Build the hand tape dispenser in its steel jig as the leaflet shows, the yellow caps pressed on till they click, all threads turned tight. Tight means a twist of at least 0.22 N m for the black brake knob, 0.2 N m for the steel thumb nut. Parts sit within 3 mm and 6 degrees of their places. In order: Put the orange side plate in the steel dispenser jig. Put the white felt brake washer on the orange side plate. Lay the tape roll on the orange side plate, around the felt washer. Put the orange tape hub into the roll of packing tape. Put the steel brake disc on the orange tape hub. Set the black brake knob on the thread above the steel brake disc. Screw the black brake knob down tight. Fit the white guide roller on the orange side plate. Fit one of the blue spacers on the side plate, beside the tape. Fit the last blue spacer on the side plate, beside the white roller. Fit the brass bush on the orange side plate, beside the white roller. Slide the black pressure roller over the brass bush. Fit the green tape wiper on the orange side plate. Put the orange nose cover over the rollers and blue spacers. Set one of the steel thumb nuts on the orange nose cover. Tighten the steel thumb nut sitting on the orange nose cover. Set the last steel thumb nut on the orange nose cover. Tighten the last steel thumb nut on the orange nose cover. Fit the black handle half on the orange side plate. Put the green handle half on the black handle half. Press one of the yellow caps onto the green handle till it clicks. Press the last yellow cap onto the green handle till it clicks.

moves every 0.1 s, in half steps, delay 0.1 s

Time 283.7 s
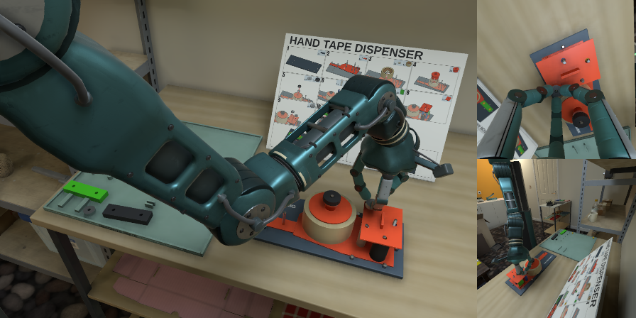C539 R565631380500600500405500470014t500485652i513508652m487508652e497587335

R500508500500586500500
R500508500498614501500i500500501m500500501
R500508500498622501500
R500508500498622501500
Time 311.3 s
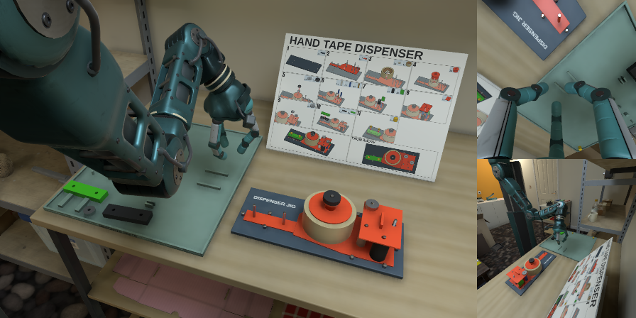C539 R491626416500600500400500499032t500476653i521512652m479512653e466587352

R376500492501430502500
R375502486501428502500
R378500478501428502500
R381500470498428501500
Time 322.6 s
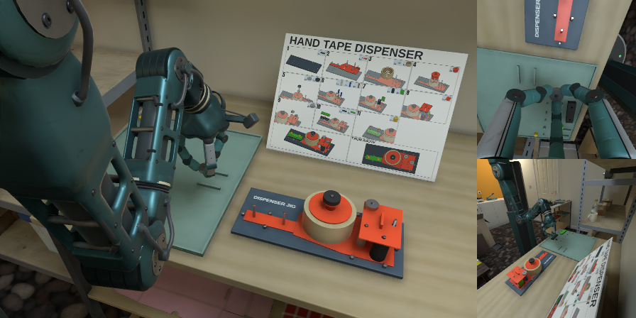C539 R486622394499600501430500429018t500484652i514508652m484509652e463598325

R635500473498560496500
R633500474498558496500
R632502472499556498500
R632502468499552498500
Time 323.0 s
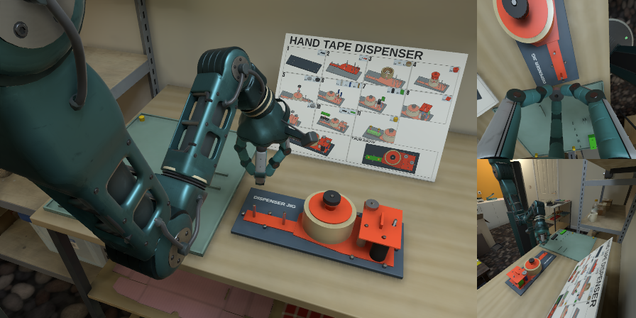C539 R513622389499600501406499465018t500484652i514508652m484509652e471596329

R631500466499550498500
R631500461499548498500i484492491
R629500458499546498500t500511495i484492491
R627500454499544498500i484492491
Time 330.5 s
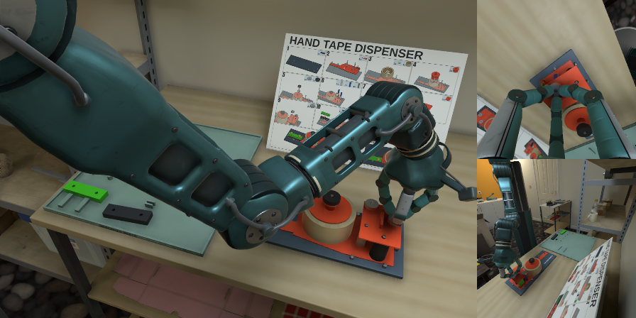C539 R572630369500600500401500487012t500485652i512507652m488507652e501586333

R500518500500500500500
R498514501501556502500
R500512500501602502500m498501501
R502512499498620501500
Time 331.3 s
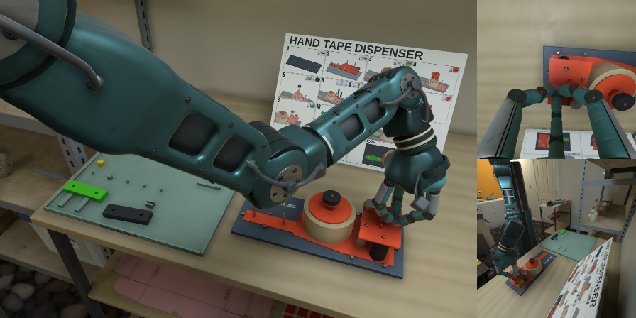C539 R572631370500600502439499579011t500485652i513507652m489506650e507577342

R502508495496606502500
R500500496496568502500m493504505
R500492496496520502500
R503492496498458501500m493504504
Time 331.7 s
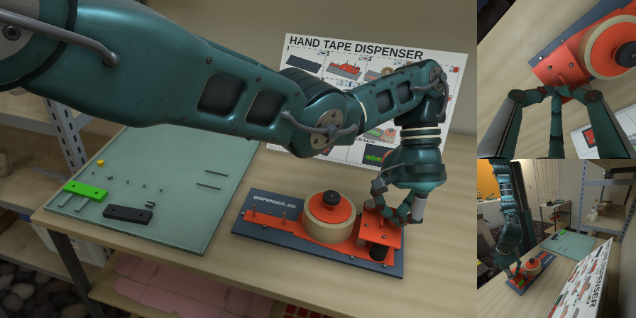C539 R573630369500600501493499600014t500484653i513507652m486508654e518563349

R501496497500408500500m498501501
R496498497499384498500m502499498
R496498497499380498500m504498497
R499500498499380498500t500501500m503498498
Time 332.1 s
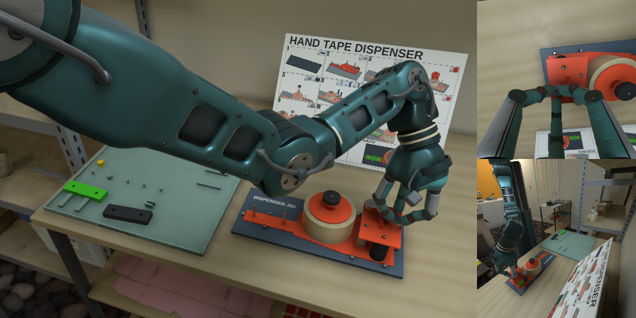C539 R573630369500600500434499575016t500484653i513507652m484509654e510574344

R501500497500380500500
R501500497500380500500
R501502497502386499500
R499510498502428499500
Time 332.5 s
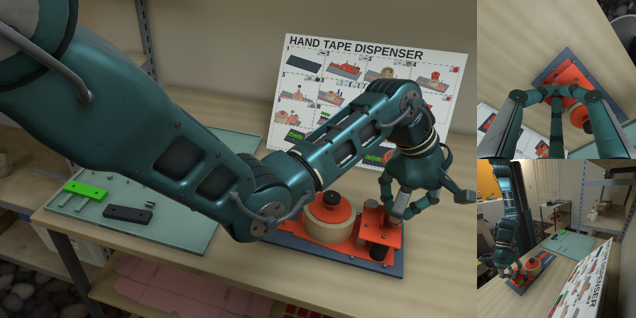C539 R573630369499600500401499487013t500485653i513507652m487508652e501586333

R500518500502482499500
R498516501500546500500
R498510501500594500500
R500510500499618503500
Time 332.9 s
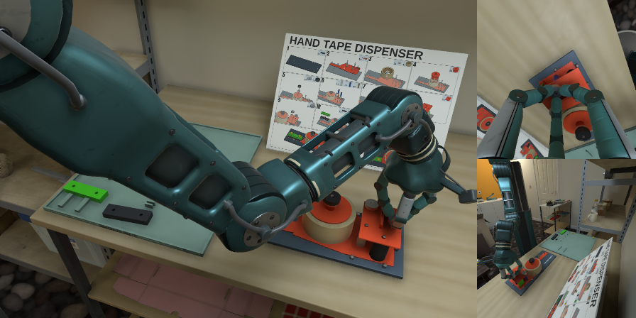C539 R572631369500600500400500499013t500485653i513507652m487508652e500586332

R500508500499622503500t500499499
R500508500498624501500
R502508499498624501500
R502508499496618502500i501500500
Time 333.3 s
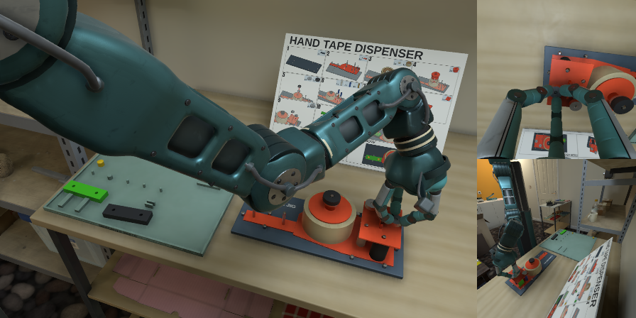C539 R572631369500600502435499576013t500484652i513507652m487507652e507578341

R501508497496610502500i499500500
R500500496496578502500t500504499i494497497m505497498
R500490496t500505498i493496496
R500488496498476501500i493496497m506497497
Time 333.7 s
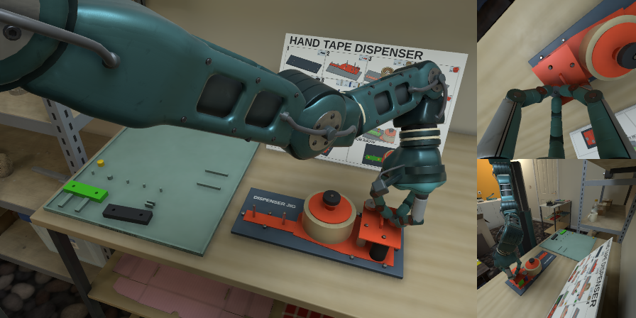C539 R573631369500600501494499600011t500485651i512507652m488507652e518563349

R499490498500420500500t500498501i502501501m498501501
R496496497500388500500
R496498497499390498500
R499500498499434498500m498501501
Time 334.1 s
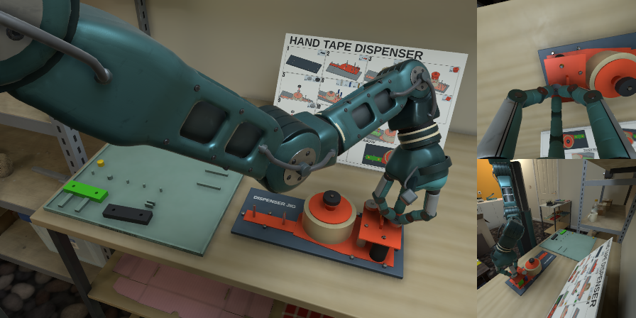C539 R573630369500600501440499580011t500485652i512507652m488507652e511573345

hold
hold
hold
hold
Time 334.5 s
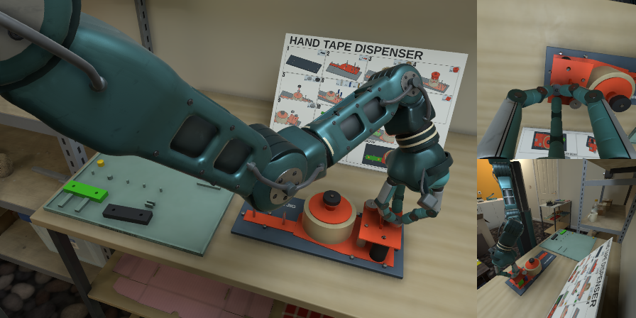C539 R573630369500600500426500567013t500485652i513508652m487508652e507578342

R497498499500464500500
R497498499500426500500
R499500498500412500500
R502500499500412500500
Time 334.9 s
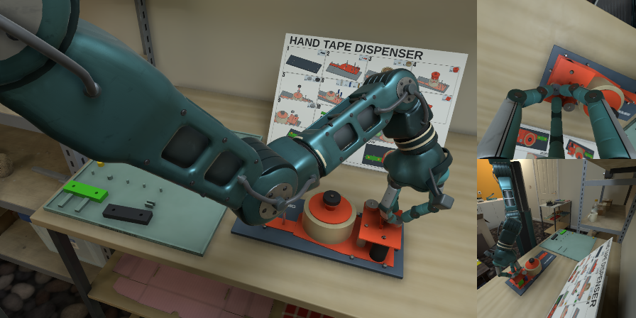C539 R572629369500600500408500539013t500485652i513508652m487508652e504581339

R502500499500410500500
R502502499501416497500
R500510500501448497500
R499518498500488500500
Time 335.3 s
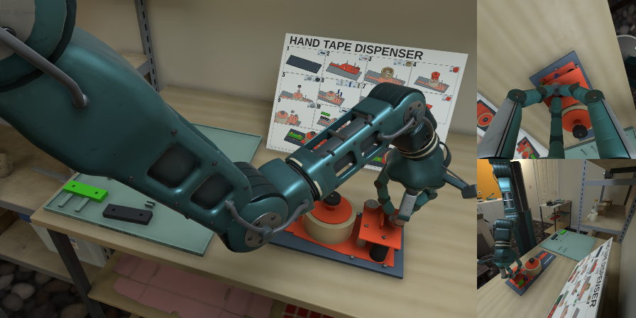C539 R573630369501600500403501477013t500485652i513508652m487508652e500586331

R497514499501546502500
R498508501501594502500
R501508502500618500500t500500501
R500506500498624501500
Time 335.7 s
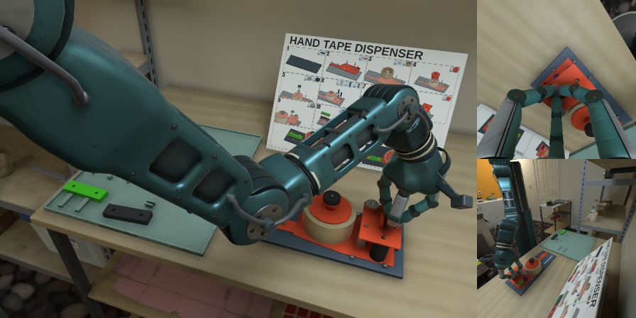C539 R572631369500600501402500520014t500485652i513508652m487508652e501585334

R500506500498624501500
R500506500498624501500
R500506500498620501500
R499506498496612502500
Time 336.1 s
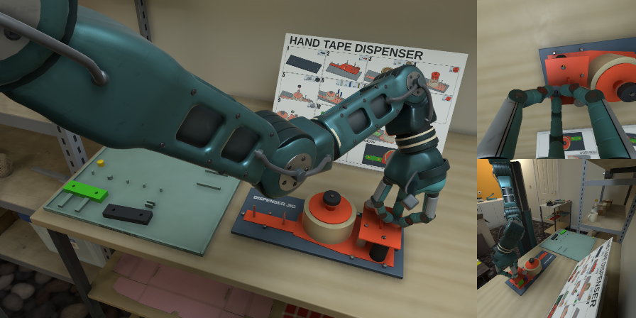C539 R573631369501600502454499589014t500485652i514508652m487508652e510574344

R498498496496576502500
R496488497498530501500t500499500
R499488498498468501500t500499500
R500492500500414500500
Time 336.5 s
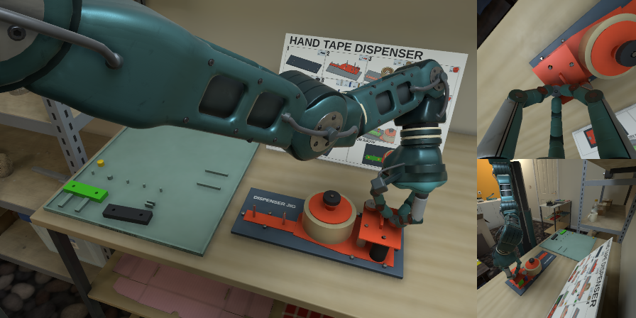C539 R573630369500600500492500600014t500485653i514508652m487508653e518563348

R497498499500386500500
R496498497500380500500
R499500498500380500500
R502500499499380498500
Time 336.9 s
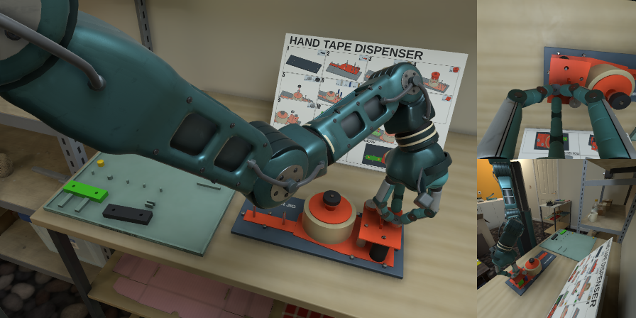C539 R572630369499600501415499553014t500484653i514508652m487508653e505580340

R501500497499378498500
R499502498500382500500
R501508497502420499500
R502516499502470499500
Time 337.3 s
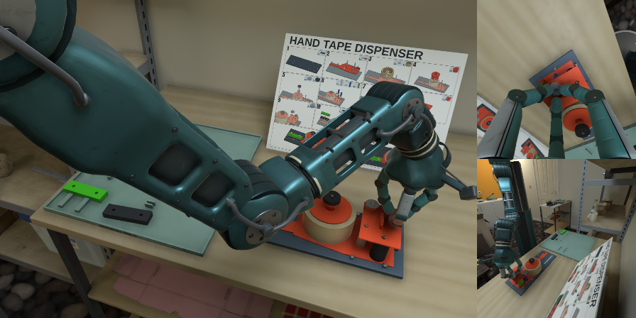C539 R573630369500600500402500482014t500484653i514508652m487508653e501586333

R500516500500534500500
R498510501501588502500
R498508501500616500500
R501506502498622501500t500501500
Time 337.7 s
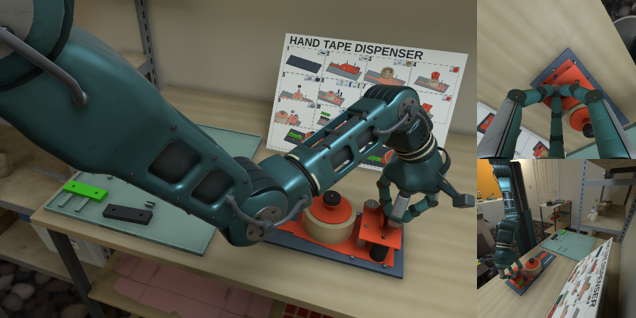C539 R572631369500600501401500516014t500484653i514508652m487507652e501585334

R502506499498624501500
R502506499498624501500
R500506500498620501500m498501501
R500506500498616501500t500502499i499499500
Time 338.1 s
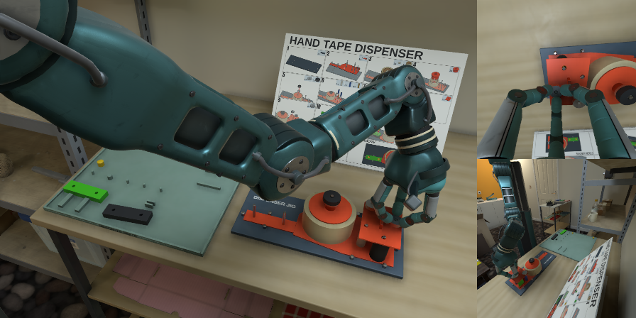C539 R573631369501600501459499591014t500484653i514508652m488507652e512571345

R499500498496586502500
R498490496496540502500m498501502
R499486498498482501500
R499490498500424500500
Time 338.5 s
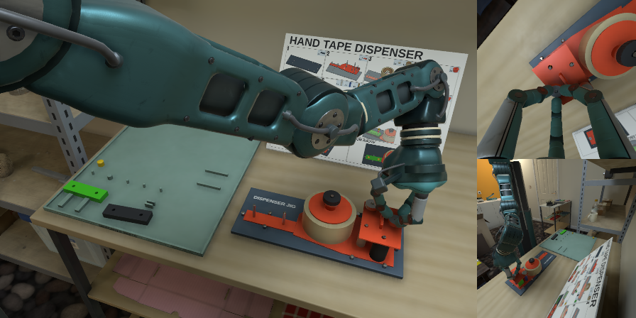C539 R573630369500600500493500600014t500485652i513507653m486508653e518562349

R497496499501390502500t500499500m501499499
R496500497500380500500
R499500498499380498500i501500500
R499502498499378498500
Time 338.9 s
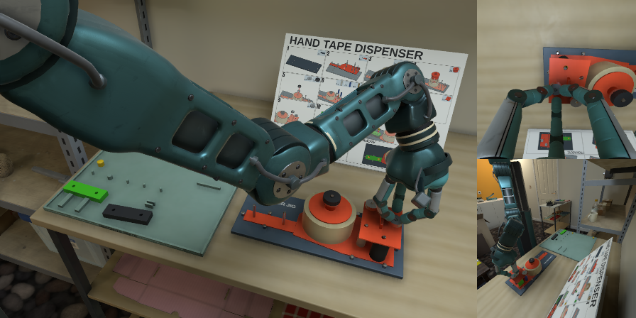C539 R572630369500600501425499566013t500485652i513507652m487508653e508576343

R501500497500378500500
R499500498500380500500
R502506499502410499500
R502516499502458499500
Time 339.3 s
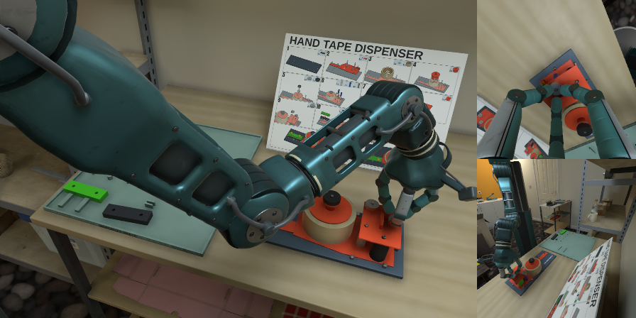C539 R572630369500600500401500485014t500485652i513508652m487508652e501585333

R499518498500520500500
R498510501500578500500
R498508501500612500500
R501508502500624500500
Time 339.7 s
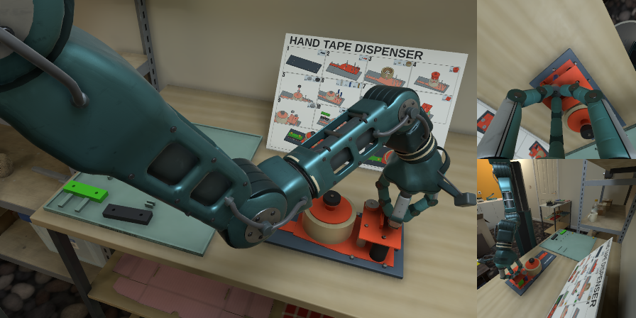C539 R572631369500600501401500511014t500484652i513508652m488507652e500585333

R502506499498624501500t500501500
R502506499498624501500
R502506499498622501500m498501501
R502506499498618501500t500501501m498501502
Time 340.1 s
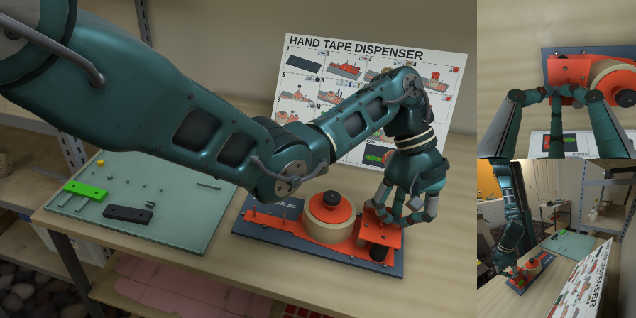C539 R573632369501600501446499584013t500484652i513508652m488507652e508576343

R499502498496594502500
R498492496496550502500
R499488498499492503500
R499490498501434502500
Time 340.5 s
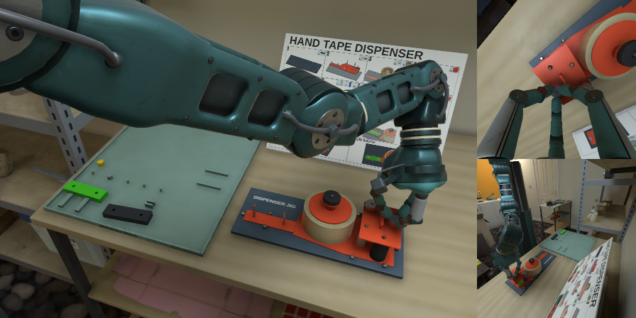C539 R573631369500600500494500600014t500485653i514508652m486508653e518562349

R497494499500396500500m501500499
R496498497499382498500t500499499
R499500498499380498500
R499502498500378500500
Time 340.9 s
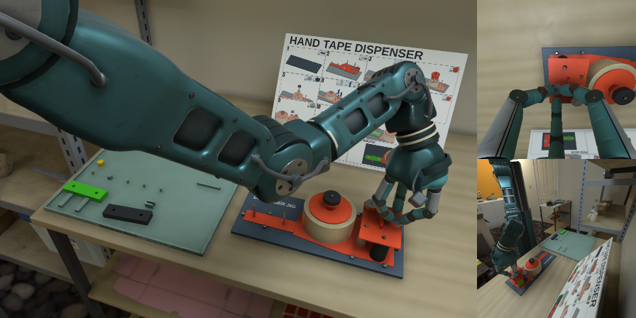C539 R572630369500600501420500561014t500485652i514508652m487508653e506579341

R499502498500378500500
R499500498500380500500
R501500497499402498500
R502500499501448497500
